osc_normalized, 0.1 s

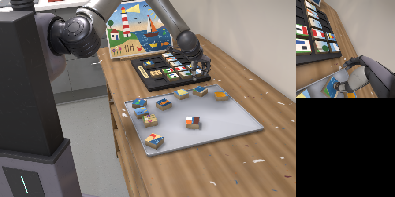R 369 -490 71, 0 0 -100, 86 -51 0, 47, tips 13 9 105, 20 68 105, 6 69 105, -8 34 55. Base. Camera -721 -599 610, 83 25 -51, 26 -96 -5

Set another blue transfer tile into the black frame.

[-0.010, 0.001, -0.004, 0.000, 0.000, 0.000, -0.17, 0.000, 0.000, 0.000, 0.000, 0.000, 0.000, 0.000, 0.000, 0.000, 0.000, 0.000, 0.000, 0.000, 0.000, 0.000]
